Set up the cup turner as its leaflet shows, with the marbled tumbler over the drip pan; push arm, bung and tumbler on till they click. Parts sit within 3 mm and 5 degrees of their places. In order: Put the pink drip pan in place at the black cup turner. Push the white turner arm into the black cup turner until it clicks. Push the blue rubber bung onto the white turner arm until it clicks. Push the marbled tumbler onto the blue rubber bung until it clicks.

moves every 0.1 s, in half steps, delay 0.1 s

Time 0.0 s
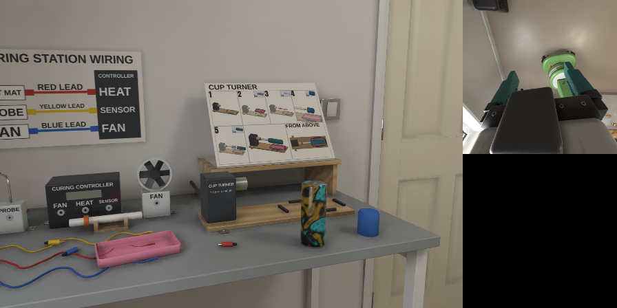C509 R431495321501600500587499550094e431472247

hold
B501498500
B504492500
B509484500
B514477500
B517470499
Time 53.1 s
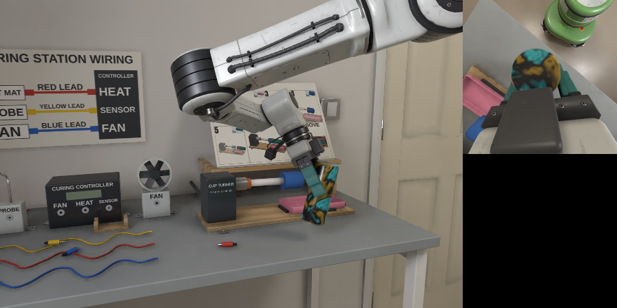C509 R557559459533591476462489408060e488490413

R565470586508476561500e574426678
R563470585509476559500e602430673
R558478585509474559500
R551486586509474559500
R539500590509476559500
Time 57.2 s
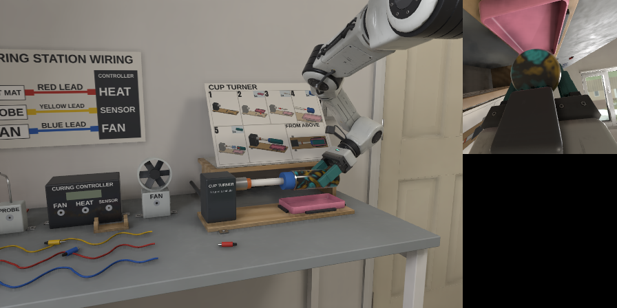C509 R560567509425562476530500405060e557485473

R486498496
R485498495
R500498500500500500500
hold
hold
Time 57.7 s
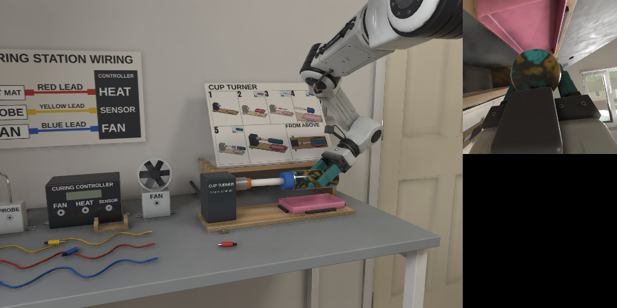C509 R560567508425562477529500404060e556484473

hold
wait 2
R499500502499498502500
hold
R502500501
hold
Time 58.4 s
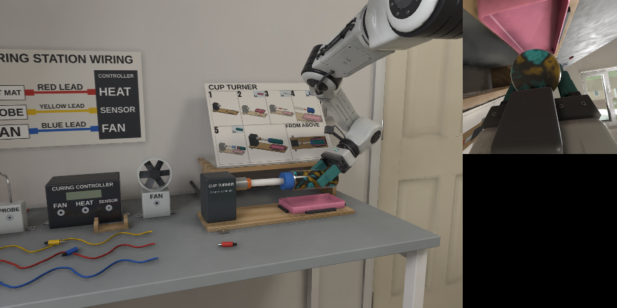C509 R560567509425561476530500405060e557485473

hold
hold
R503498499
R504498500
hold
hold
R500498500
hold
hold
hold
R503500499500500500534
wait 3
R500498500
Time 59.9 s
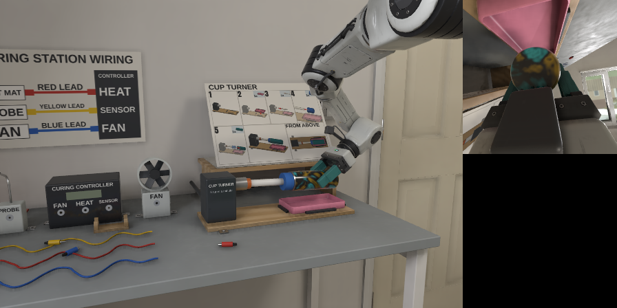C509 R560567509425561476530500405068e557485473

hold
hold
hold
R503496499
R513490501
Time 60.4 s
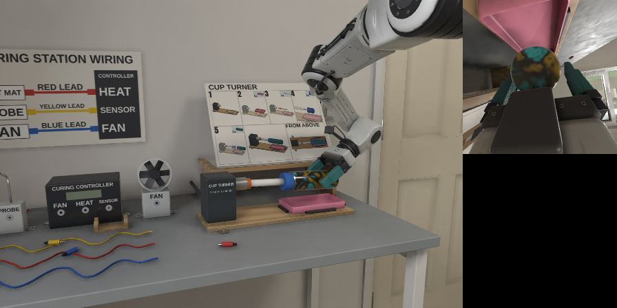C509 R560567509425561476530500405094e557485473

R524478504
R536462507
R545446507
R556436497e526458510
R562436484e531446509
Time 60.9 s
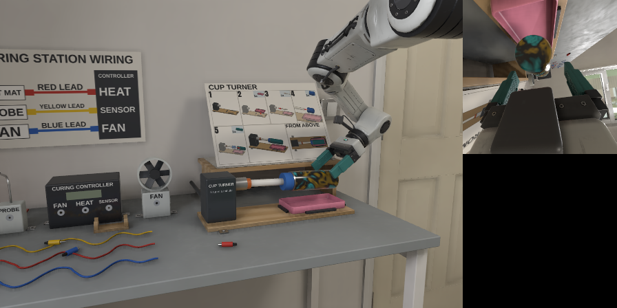C509 R568558510425562476530500405094e560482474

R558442478e529450509
R549452478e526452505
R534468482
R520478489
R510492493
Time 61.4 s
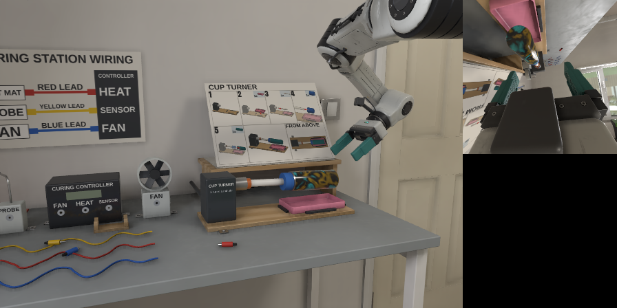C509 R581546505425561476530500405094e567470476

hold
hold
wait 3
R496500498
R496500500
R496500500
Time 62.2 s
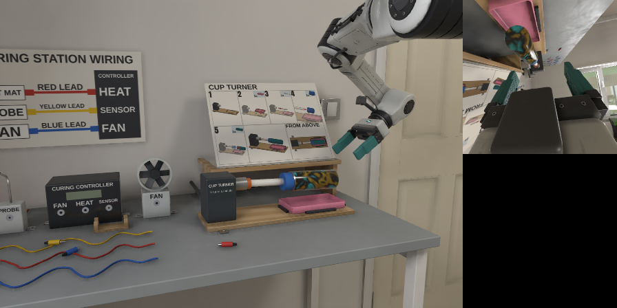C509 R581545505425561476530500405094e567469476

hold
hold
hold
hold
hold
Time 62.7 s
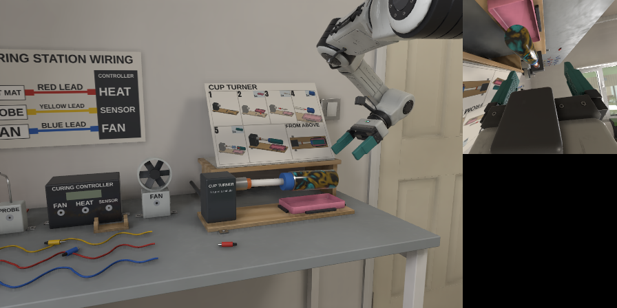C509 R581545505425561476530500405094e567469476

hold
hold
hold
hold
hold
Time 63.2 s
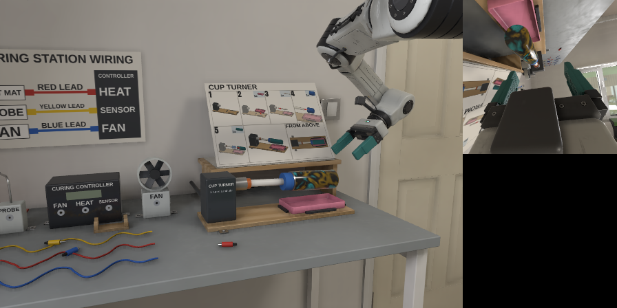C509 R581545505425561476530500405094e567469476

done
